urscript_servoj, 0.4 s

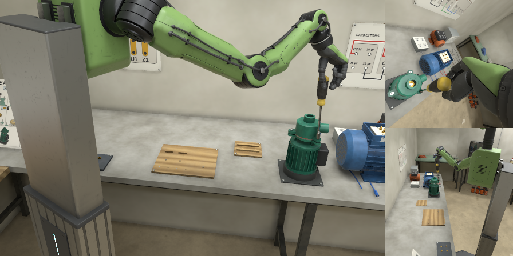R joints 50 31 66 -93 10, 609 -495 383, -24 -14 -96, 80 -59 -11, 16, tips 15 28 125, 24 64 125, 6 55 126, -10 40 66. Torso joints 924. Base. Camera -530 -760 767, 72 52 -46, 60 -80 2
servoj([0.8739, 0.5458, 1.1570, -1.6279, 0.1816])
rq_move(212)
set_thumb([0.015, 0.028, 0.125])
set_index([0.024, 0.064, 0.125])
set_middle([0.006, 0.055, 0.126])
set_ring([-0.010, 0.040, 0.066])
set_torso([0.924])
set_base([0.000, 0.000, 0.0000])

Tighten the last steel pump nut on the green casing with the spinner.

servoj([0.8435, 0.5775, 1.1955, -1.7255, 0.9797])
rq_move(247)
set_thumb([0.015, 0.034, 0.124])
set_index([0.024, 0.058, 0.125])
set_middle([0.006, 0.050, 0.125])
set_ring([-0.010, 0.040, 0.067])
set_base([0.000, 0.000, 0.0002])
